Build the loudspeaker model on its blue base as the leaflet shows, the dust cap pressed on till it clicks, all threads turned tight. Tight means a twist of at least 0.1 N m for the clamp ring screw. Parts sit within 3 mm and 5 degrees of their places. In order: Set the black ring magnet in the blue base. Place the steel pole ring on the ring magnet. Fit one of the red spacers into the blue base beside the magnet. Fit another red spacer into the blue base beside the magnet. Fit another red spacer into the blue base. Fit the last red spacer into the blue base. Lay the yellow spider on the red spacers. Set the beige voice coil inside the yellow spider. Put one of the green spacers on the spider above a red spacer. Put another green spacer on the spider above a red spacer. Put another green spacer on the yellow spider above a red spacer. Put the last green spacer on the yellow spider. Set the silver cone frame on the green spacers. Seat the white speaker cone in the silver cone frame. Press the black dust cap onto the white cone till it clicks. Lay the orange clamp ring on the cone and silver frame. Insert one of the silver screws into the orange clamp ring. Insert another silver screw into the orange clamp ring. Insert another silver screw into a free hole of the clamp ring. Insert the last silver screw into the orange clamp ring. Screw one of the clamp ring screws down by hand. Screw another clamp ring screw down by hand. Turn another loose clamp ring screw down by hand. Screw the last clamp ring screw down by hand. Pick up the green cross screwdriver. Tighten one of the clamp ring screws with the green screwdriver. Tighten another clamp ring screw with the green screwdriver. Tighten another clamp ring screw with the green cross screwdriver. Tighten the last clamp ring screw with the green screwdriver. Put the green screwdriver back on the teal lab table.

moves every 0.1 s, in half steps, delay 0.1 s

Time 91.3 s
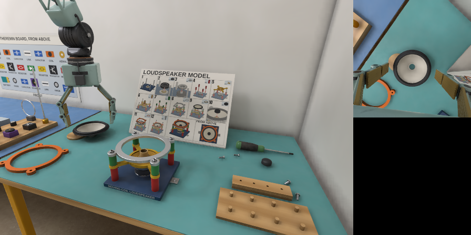C521 R414580433500600500598500522160e393398369

R500510500
hold
hold
hold
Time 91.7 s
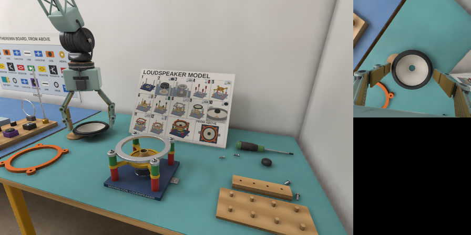C521 R414583433500600500598500522143e394400371

hold
R500498498
R503486497
R510468490500502502500
R529430471500508502500
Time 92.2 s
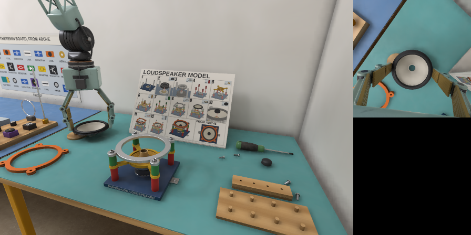C521 R415581433500600501598500522143e394399370

R552396450500512500500
R575378424498516500500
R591390411496520499500
R596424404496522501500
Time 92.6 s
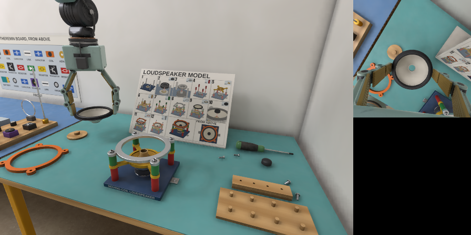C521 R427559421500600503599500512143e395387351

R598460402494522499500
R598488404494522499500
R598498404495522497500
R598502402495524497500
